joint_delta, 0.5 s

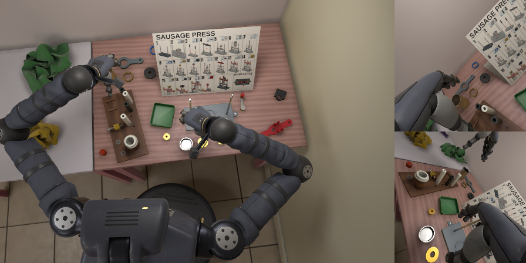R joints 76 42 -50 128 83 -87 25, 414 -80 932, 0 -1 -100, 57 82 0, 76, tips 15 2 124, 24 93 126, 6 93 125, -10 40 66, -21 39 59. L joints 95 51 -64 110 72 -97 53, 534 221 995, 0 0 -100, -100 0 0, 96, tips 15 12 123, 21 -106 124, 4 -106 125, -13 -107 122, -28 -104 102. Torso joints 518. Base. Camera 150 -136 1869, 26 4 -96, 15 -99 0

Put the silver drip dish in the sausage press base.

R353508423543372608422501t500499500i500500500m500500500r500500500l500500500 L500500500500500500500500 B500500500
